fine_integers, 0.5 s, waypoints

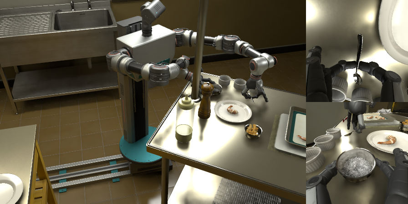R 508 149 38, 85 44 -29, 47 -88 3, 76, tips 0 -49 145, 23 85 142, 0 44 147, -23 84 142. L 715 253 25, 0 6 -100, -64 -77 -4, 2, tips 0 12 128, 23 -84 143, 0 -8 130, -23 -84 142. Base. Camera 1434 -1106 1058, -62 51 -60, 64 77 0
50837,14876,3762,-22586,-5874,-16800,7567,0,-4905,14507,2303,8524,14157,0,4432,14684,-2303,8441,14169,71463,25304,2538,-29037,10466,318,156,0,1172,12793,2303,-8436,14265,0,-754,13031,-2303,-8429,14226,0,0,0

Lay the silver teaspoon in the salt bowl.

50824,14865,3770,-22584,-5875,-16802,6064,0,-4425,14520,2303,8514,14165,0,3628,14668,-2303,8498,14128,67394,21399,6491,-29720,10792,-2659,0,0,819,12618,2303,-7942,14428,0,-102,12686,-2303,-7831,14475,-8,-13,-2
